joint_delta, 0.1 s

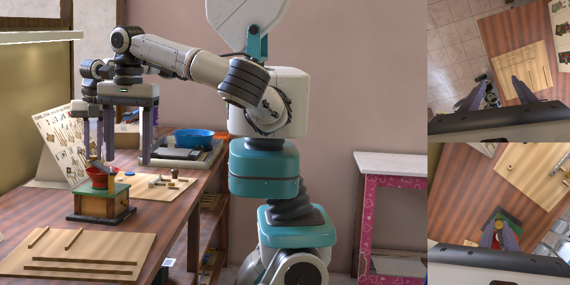R joints 105 19 -102 72 -74 87 -52, 545 -100 170, 0 0 -100, -97 -23 0, 22. L joints 148 70 -126 110 -67 102 113, 370 370 273, 0 0 -100, 97 -24 0, 75. Torso joints 321. Base. Camera 170 1712 573, 1 -98 -19, -100 -1 3

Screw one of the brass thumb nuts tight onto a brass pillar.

R509498486501510492774491 B500500500
